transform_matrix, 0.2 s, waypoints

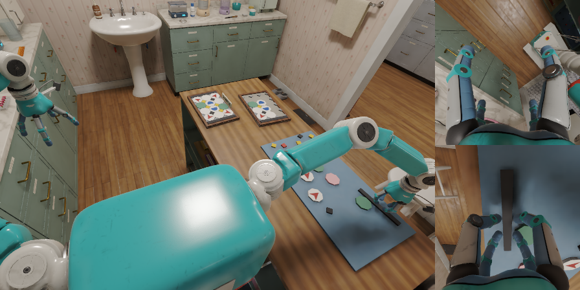R -104 -794 46, 0 1 -100, 63 77 1, 32, tips 0 -23 123, 23 0 123, 0 22 123, -22 0 123. L 498 282 274, 0 0 -100, 0 -100 0, 126, tips 0 73 123, 73 0 123, 0 -73 123, -73 0 123. Base. Camera -170 9 768, 60 -31 -74, -40 -91 6
right matrix: -0.774 0.633 -0.001 -0.104 0.633 0.774 0.009 -0.794 0.007 0.006 -1.000 0.046; gripper: 0.032; thumb: 0.000 -0.023 0.123; index: 0.023 0.000 0.123; middle: 0.000 0.022 0.123; ring: -0.022 0.000 0.123
left matrix: 1.000 0.000 -0.001 0.498 0.000 -1.000 0.000 0.282 -0.001 0.000 -1.000 0.274; gripper: 0.126; thumb: 0.000 0.073 0.123; index: 0.073 0.000 0.123; middle: 0.000 -0.073 0.123; ring: -0.073 0.000 0.123
base: 0.000 0.000 0.000

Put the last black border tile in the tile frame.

right matrix: -0.774 0.633 -0.003 -0.104 0.633 0.774 0.009 -0.794 0.008 0.004 -1.000 0.046; gripper: 0.033; index: 0.024 0.000 0.123; middle: 0.000 0.023 0.124; ring: -0.023 0.000 0.123
